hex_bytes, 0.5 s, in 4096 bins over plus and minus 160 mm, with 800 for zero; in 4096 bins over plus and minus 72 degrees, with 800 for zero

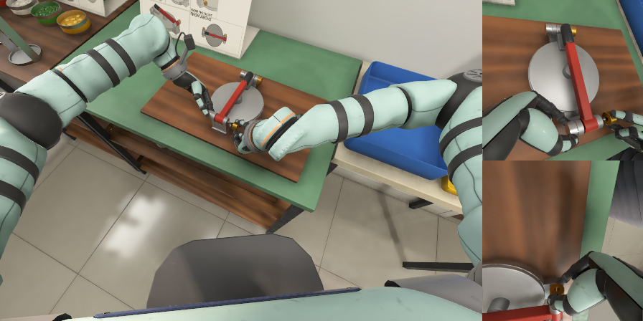R -3 439 305, -38 32 87, -22 88 -42, 7, tips 13 26 104, 13 53 105, 6 38 52. L -80 437 350, 41 42 -81, -28 -78 -55, 8, tips 14 -25 104, 14 -53 105, 5 -38 53. Base. Head -5 54. Camera 503, 1 90 43, 100 -2 0

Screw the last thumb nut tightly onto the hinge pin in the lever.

7F77FB80F7EB7FD7F6FFF800800800800800800800800800800800800800800800FFF800800800800800800800800800800800800800800
